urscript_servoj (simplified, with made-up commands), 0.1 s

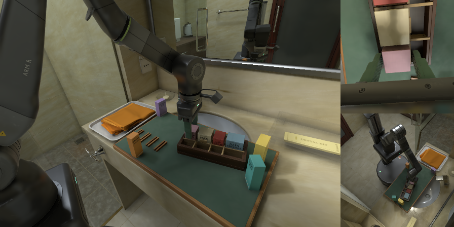R joints 1 44 85 0 51 61, 573 -79 89, 0 0 -100, -88 -47 0, 52. Torso joints 457. Camera 252 -449 463, 46 72 -52, 80 -59 -10
servoj([0.0260, 0.7761, 1.4775, -0.0055, 0.8878, 1.0574])
rq_move(134)
set_torso([0.457])

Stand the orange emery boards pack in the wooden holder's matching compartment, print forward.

servoj([0.0257, 0.7303, 1.4654, -0.0053, 0.9438, 1.0574])
